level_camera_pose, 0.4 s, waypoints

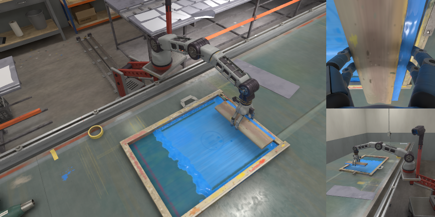R 411 993 770, 6 99 -9, 84 0 55, 107, tips 18 -60 147, 18 62 147, -18 62 147, -18 -61 147. Base. Camera 1097, -4 74 67, 100 6 0
R603748442506599491584500555107t500500500i500500500m500500500r500500500 B500500500

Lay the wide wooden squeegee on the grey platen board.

R621748472506599491582500557092t500541497i500437490m500437490r500562490
